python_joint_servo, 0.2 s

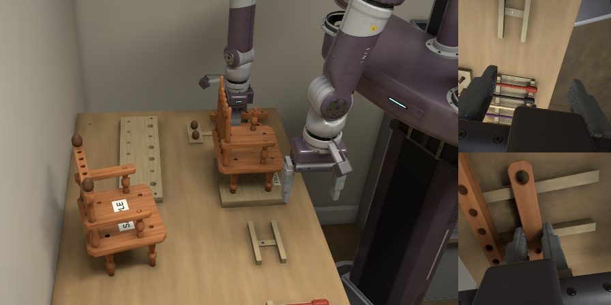R joints 50 36 76 68 30 0 124, 227 -390 31, 0 0 -100, 41 91 0, 21. L joints -19 25 36 106 0 13 -96, 362 83 203, 0 0 -100, -91 42 -1, 90. Torso joints 867. Base. Camera 970 667 925, -45 -65 -61, -84 53 6
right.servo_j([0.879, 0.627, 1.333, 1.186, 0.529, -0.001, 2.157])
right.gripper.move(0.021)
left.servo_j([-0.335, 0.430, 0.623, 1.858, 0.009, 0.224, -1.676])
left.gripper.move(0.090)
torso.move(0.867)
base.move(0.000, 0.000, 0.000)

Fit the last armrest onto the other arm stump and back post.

right.servo_j([0.876, 0.584, 1.322, 1.238, 0.532, 0.000, 2.156])
right.gripper.move(0.000)
base.move(0.000, 0.000, 0.001)
